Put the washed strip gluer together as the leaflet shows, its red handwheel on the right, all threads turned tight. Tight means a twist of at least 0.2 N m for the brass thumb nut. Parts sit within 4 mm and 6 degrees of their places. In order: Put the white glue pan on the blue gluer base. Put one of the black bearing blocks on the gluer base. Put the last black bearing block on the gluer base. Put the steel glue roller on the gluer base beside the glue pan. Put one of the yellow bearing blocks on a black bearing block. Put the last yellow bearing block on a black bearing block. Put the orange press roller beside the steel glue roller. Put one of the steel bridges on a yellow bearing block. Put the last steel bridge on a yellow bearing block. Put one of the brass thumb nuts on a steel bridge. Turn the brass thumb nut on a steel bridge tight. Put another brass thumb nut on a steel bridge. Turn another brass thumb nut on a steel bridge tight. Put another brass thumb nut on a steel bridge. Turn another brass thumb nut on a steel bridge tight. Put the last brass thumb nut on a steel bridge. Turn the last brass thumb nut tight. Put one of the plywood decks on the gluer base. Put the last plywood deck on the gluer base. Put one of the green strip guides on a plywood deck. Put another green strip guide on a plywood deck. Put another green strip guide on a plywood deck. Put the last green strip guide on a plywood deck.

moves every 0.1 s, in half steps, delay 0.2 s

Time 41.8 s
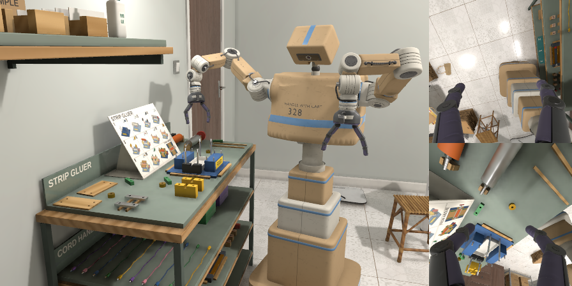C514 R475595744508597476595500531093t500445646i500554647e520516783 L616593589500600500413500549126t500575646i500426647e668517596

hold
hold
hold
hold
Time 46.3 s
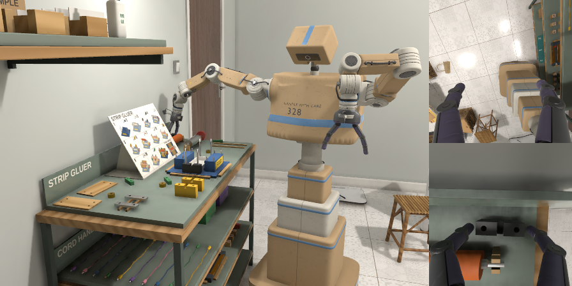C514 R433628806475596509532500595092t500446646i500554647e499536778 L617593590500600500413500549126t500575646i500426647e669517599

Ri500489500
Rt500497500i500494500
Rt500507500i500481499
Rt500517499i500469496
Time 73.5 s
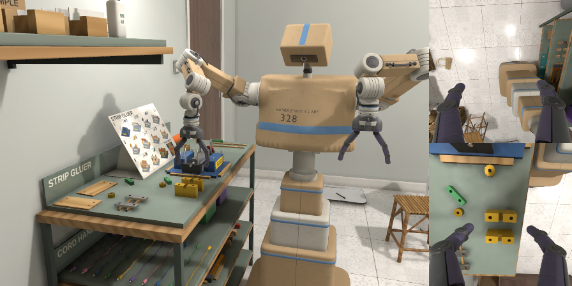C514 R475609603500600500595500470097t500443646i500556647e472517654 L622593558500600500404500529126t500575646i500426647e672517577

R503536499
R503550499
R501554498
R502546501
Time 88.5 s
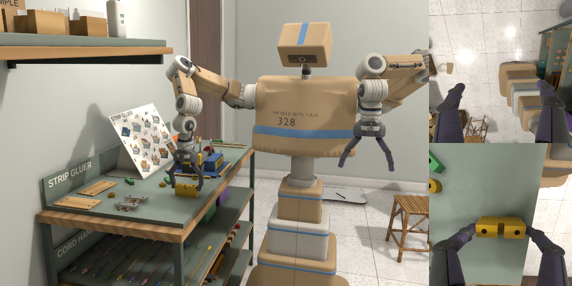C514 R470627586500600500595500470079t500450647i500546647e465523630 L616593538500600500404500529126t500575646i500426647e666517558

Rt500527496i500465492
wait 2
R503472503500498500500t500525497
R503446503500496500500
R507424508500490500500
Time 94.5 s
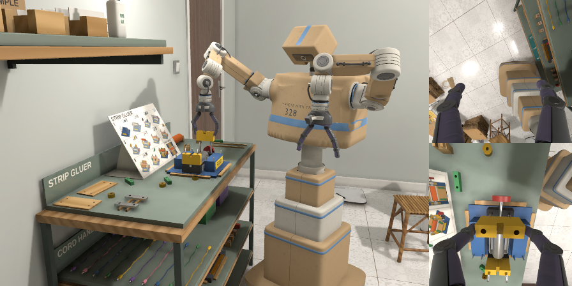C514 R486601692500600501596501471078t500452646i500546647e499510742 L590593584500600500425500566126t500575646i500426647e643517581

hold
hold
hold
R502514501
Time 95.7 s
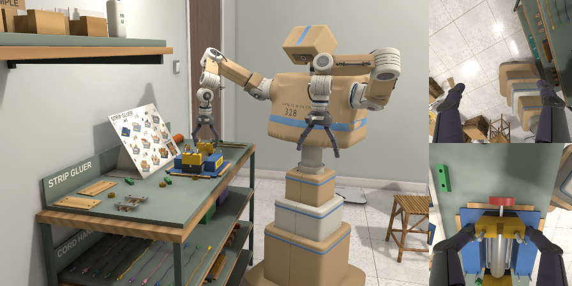C514 R486614692500600501596500471078t500452646i500546647e495516739 L590593584500600500425500566126t500575646i500426647e643517581

Rt500495500i500505500
Rt500493500i500507500
Rt500495500
Rt500498500
Rt500501500i500501500
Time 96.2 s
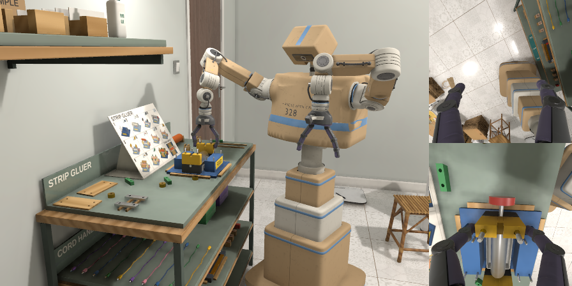C514 R486614692500600500596500471091t500445646i500552647e495516739 L590593584500600500425500566126t500575646i500426647e643517581

hold
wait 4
R504470502
R503442503t500501500i500499500
R495420515
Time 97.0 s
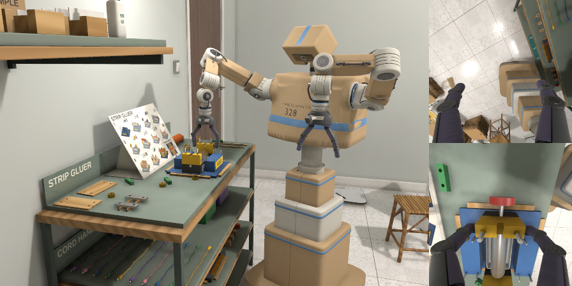C514 R486613692500600500596500471093t500445646i500555647e495515740 L590593584500600500425500566126t500575646i500426647e643517581

R483418532i500499500
R469444558t500506500i500491500
R457476580t500504500i500496500
R451498590t500506500i500490500e506514555
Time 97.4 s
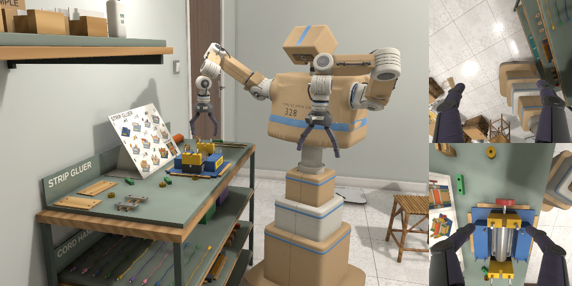C514 R483598699499600500596500471090t500447646i500553647e500510749 L590593584500600500425500566126t500575646i500426647e643517581

R449508593t500501500i500499500e508512550
R451510594t500501500e512504541
R450510596t500503500i500491500e513506539
R451510594t500502500i500499500
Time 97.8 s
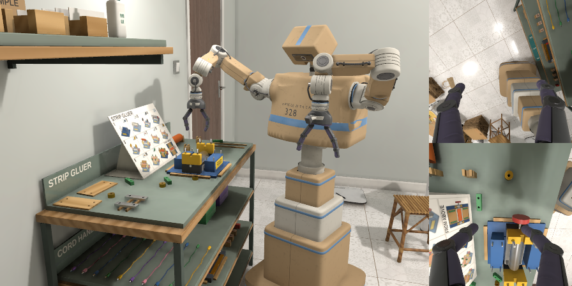C514 R472599718500600500596500471080t500451646i500547647e503513761 L590593584500600500425500566126t500575646i500426647e643517581

R449510593t500505500i500490500
R449510593t500502500i500502500
R449510593t500503500i500492499
R452510592t500502500i500502500
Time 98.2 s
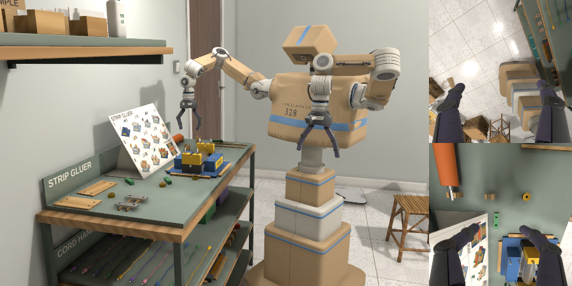C514 R462602738500600499596499471069t500455646i500541647e504516769 L590593584500600500425500566126t500575646i500426647e643517581

R451510594t500504500i500492499
R450510596502502501500i500502500
R449510593t500504500i500499500
R450510591i500502500
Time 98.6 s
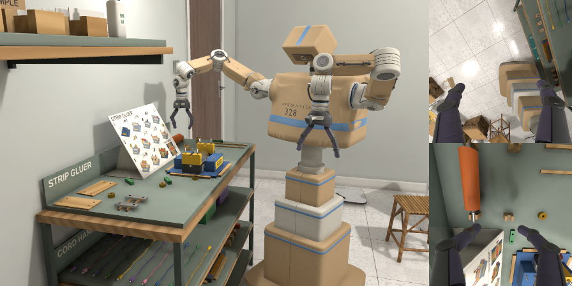C514 R451605757501600499596499470062t500458646i500537646e503519770 L590593584500600500425500566126t500575646i500426647e643517581

R454508587t500500499i500499500
R463506571t500503500i500494500
R475504550t500501500i500499500
R488504527
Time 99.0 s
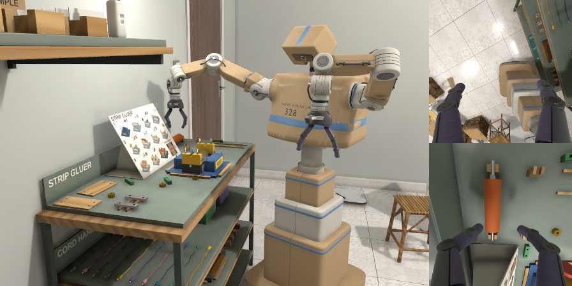C514 R442607774501600499595499470061t500460646i500537646e497524765 L590593584500600500425500566126t500575646i500426647e643517580

R498506510
R502506501i500502500
hold
R504500500
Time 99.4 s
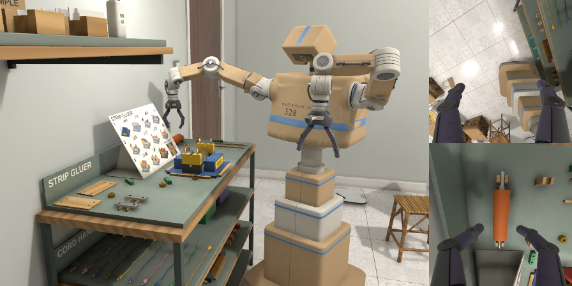C514 R440609778500600500595500470059t500462646i500537646e496527764 L590593584500600500425500566126t500575646i500426647e643517580

hold
hold
hold
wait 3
R506496501
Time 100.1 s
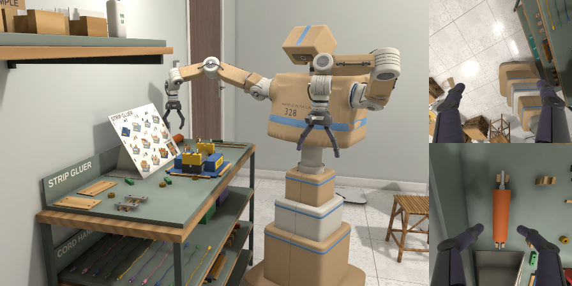C514 R440609778500600500595500470060t500462646i500538646e496527764 L590593584500600500425500566126t500575646i500426647e643517580

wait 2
R504496500
R504498500
R505514498
R505534498499498502500
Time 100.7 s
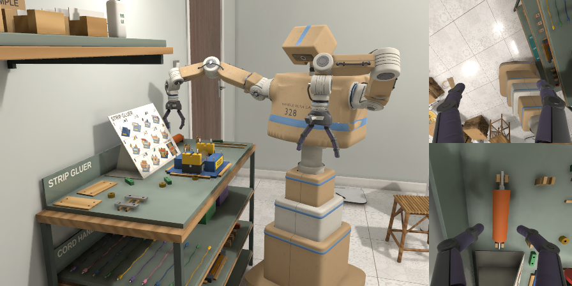C514 R440609778500600500595500470060t500462646i500538646e496527764 L590593584500600500425500566126t500575646i500426647e643517580

R504550500
R504554500
R504546500
R504536500
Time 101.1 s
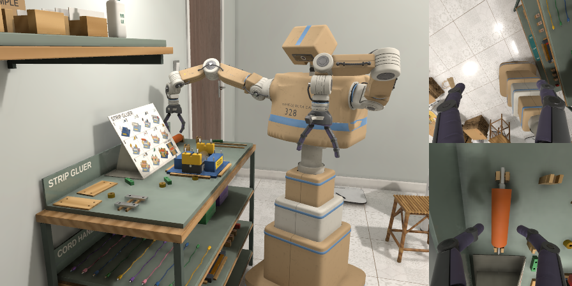C514 R440618777500600500596500471060t500462646i500538646e495532767 L590593584500600500425500566126t500575646i500426647e643517580

R504526500
R504518500
R504508500
hold
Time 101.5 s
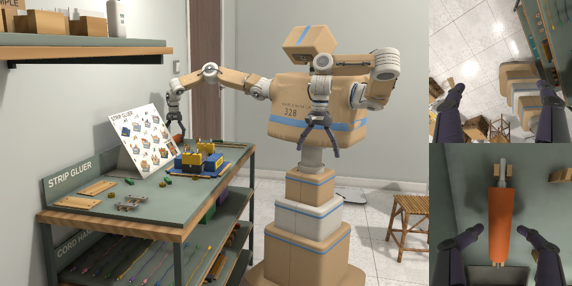C514 R440626777500600500596500471060t500462646i500538646e495535767 L590593584500600500425500566126t500575646i500426647e643517580

hold
Rt500506500i500494500
Rt500512500i500488500
Rt500512500i500488500
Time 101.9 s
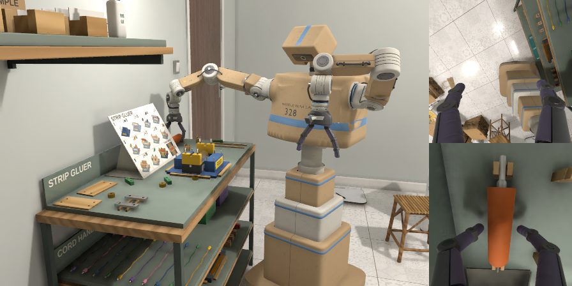C514 R440627777500600500596500471059t500462646i500537646e495536768 L590593584500600500425500566126t500575646i500426647e643517580

Rt500507500i500493500
Rt500506498i500491498
Rt500518493i500474490
Rt500529488i500459480
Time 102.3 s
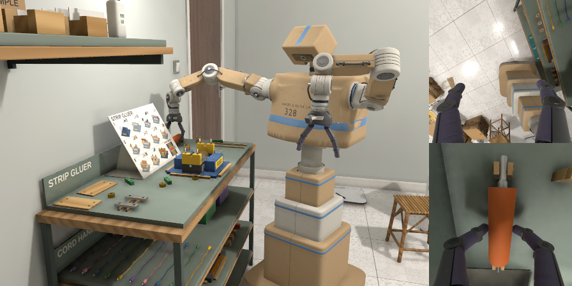C514 R440627777500600500596500471041t500471646i500529647e495536768 L590593584500600500425500566126t500575646i500426647e643517580

Rt500530487i500458478
Rt500532486i500456477
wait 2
R506466501
R514438504500498500500
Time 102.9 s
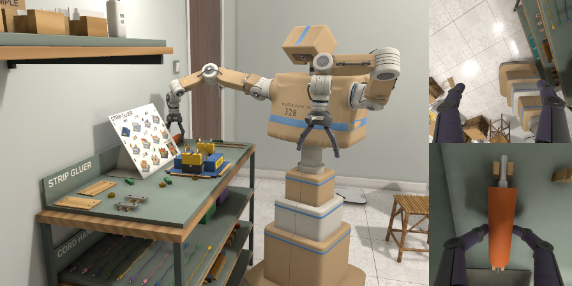C514 R440627777500600500596500471037t500473645i500526646e495536768 L590593584500600500425500566126t500575646i500426647e643517580

R531414514500490500500
R554406527500484500500
R573414537500478500500
R585430545500476500500
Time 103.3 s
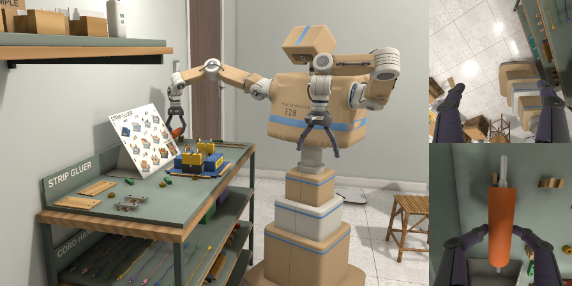C514 R446612780499600500597501477037t500473645i500526646e501526772 L590593584500600500425500566126t500575646i500426647e644517580

R593438551501474498500
R593442551501474498500
R592442548501472498500
R588444544500474500500
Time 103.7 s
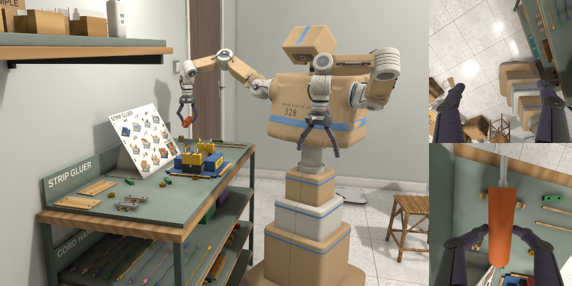C514 R463600789499600500600501494037t500473645i500526646e518515783 L590593584500600500425500566126t500575646i500426647e643517580

R571454537500480500500
R551464528501486498500
R528478515501492498500
hold
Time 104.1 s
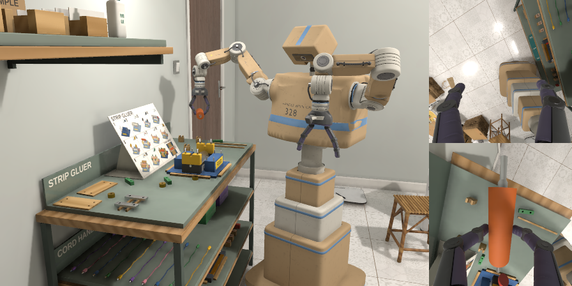C514 R478591797499600499600501510037t500473645i500526646e533507786 L590593584500600500425500566126t500575646i500426647e643517581

hold
hold
hold
R504494500 B502501499
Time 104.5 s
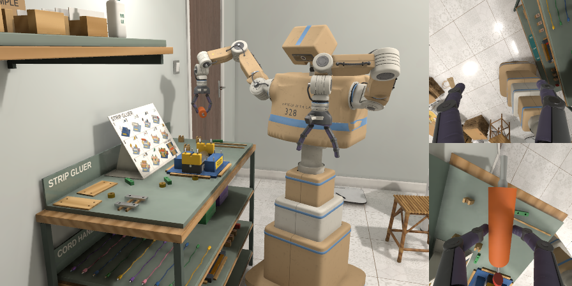C514 R479590798499600500599501511037t500473645i500526646e534507786 L590593584500600500425500566126t500575646i500426647e643517581

B506504498
L503498499 B510508496
B514511494
B519514493
B523517491
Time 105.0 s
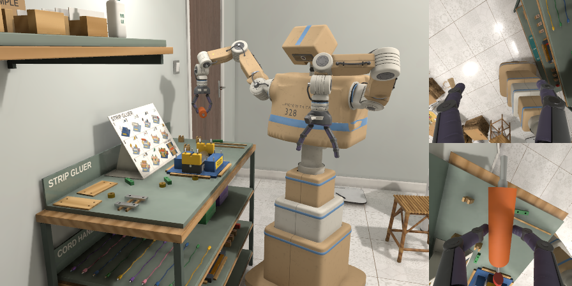C514 R480590795499600500599501510037t500473645i500526646e534506782 L589593581500600500426500567126t500575646i500426647e642518576

B527520489
B530522488
B534525487
B537528486
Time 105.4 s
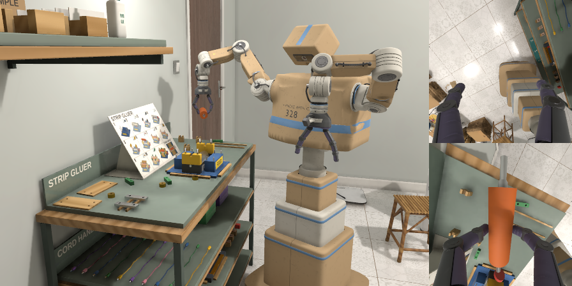C514 R481590786499600500600501507037t500473645i500526646e536506771 L585593569500600500428500569126t500575646i500426647e637518561

B541530484
B544532483
B547534482
B549536481
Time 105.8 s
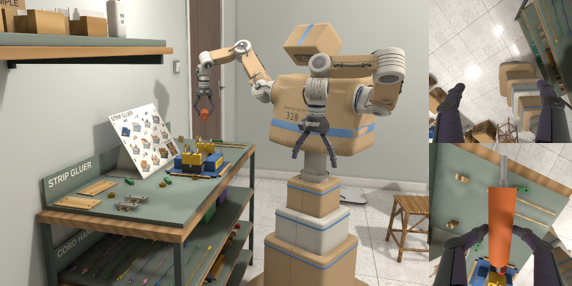C514 R484590772499600500600501503037t500473645i500526646e537506754 L577593550500600500431500572126t500575646i500426647e628517540

B552537480
B552538480
B554539479
B554539478
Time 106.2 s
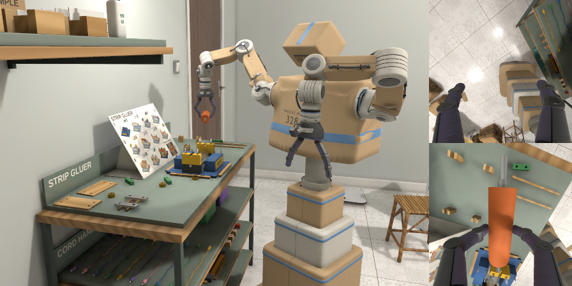C514 R485590754499600500600501497037t500473645i500526646e537506732 L566593527500600500435500576126t500575646i500426647e617517513

B556540478
B556540478
B556540479
B555540479
